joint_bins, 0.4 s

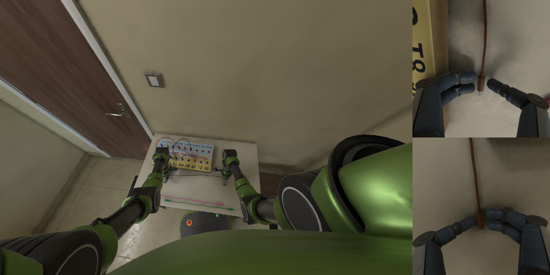R joints 2 -1 72 12 -109 19, 358 -209 5, 0 0 -100, 94 -35 0, 17, tips 0 -18 129, 12 16 130, -12 16 131. L joints -7 18 47 -6 -105 -9, 460 186 6, 0 0 -100, -96 27 0, 17, tips 0 18 130, 12 -16 131, -12 -17 131. Torso joints 770. Base. Camera 103 -15 1001, 52 -12 -85, -22 -98 0

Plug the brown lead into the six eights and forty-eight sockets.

128 131 121 128 131 127 35 128 128 128 128 128 128 128 128 128 128 133 115 128 134 129 35 128 128 128 128 128 128 128 128 128 128 128 128 128
